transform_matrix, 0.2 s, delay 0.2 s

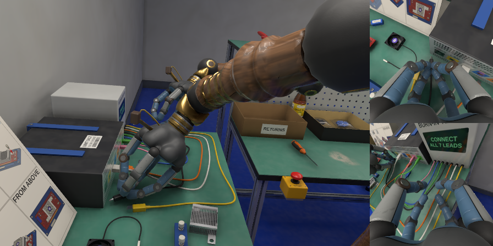R 672 -433 60, 63 54 -56, -18 -59 -78, 36, tips 0 -28 179, 28 0 179, 0 27 179, -27 0 179. L 771 -76 36, 61 27 -74, 76 -44 47, 7, tips 0 13 179, 13 0 179, 0 -13 179, -14 0 179. Camera 745 492 454, -15 -91 -39, -99 13 8
right matrix: 0.758 -0.185 0.626 0.672 -0.594 -0.592 0.544 -0.433 0.270 -0.784 -0.559 0.060; gripper: 0.036; thumb: 0.000 -0.028 0.179; index: 0.028 0.000 0.179; middle: 0.000 0.027 0.179; ring: -0.027 0.000 0.179
left matrix: 0.201 0.764 0.613 0.771 0.858 -0.440 0.267 -0.076 0.473 0.472 -0.744 0.036; gripper: 0.007; thumb: 0.000 0.013 0.179; index: 0.013 0.000 0.179; middle: 0.000 -0.013 0.179; ring: -0.014 0.000 0.179

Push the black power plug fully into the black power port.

right middle: 0.000 0.028 0.179; ring: -0.028 0.000 0.179
left matrix: 0.304 0.692 0.655 0.768 0.822 -0.538 0.186 -0.075 0.481 0.482 -0.732 0.040; gripper: 0.000; thumb: 0.000 0.012 0.179; index: 0.012 0.000 0.179; middle: -0.004 -0.007 0.176; ring: -0.006 -0.002 0.175
